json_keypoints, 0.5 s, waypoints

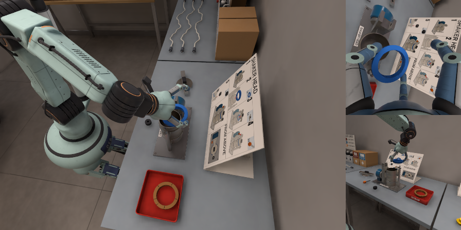R 454 -58 243, 42 52 -75, 91 -25 34, 112, tips 0 -59 147, 62 36 147, -53 31 147. Camera 506 -439 731, -11 58 -81, 99 6 -9
{"arm": {"points": [404.0, -120.1, 332.3, 394.4, -41.9, 220.4, 514.0, -74.3, 265.0], "thumb": [0.0, -59.1, 147.4], "index": [61.8, 35.7, 147.0], "middle": [-52.6, 30.9, 147.4]}}

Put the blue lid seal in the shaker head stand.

{"arm": {"points": [380.2, -93.5, 290.7, 366.7, -16.1, 179.3, 486.1, -41.6, 222.3], "thumb": [0.0, -58.2, 147.5], "index": [61.8, 35.8, 147.0], "middle": [-51.1, 29.4, 147.6]}}
